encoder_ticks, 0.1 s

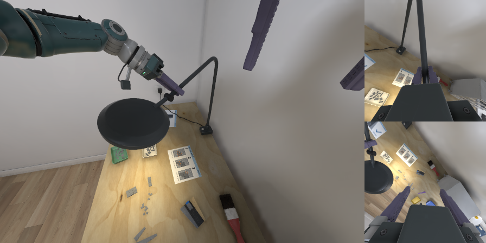R joints 94 2 -81 75 -89 100 -107, 348 18 1376, 0 0 -100, 0 -100 0, 80. L joints 41 41 -34 50 94 -57 -28, 484 269 1205, 48 -51 -71, -24 -86 46, 16. Torso joints 928. Camera 169 46 1419, 61 41 -68, 55 -84 0
3112,2075,1124,2901,1037,3180,830,80,2515,2512,1660,2615,3112,1395,1733,16,928

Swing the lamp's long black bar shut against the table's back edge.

3112,2076,1123,2902,1036,3181,829,80,2480,2519,1637,2735,3068,1443,1897,11,928
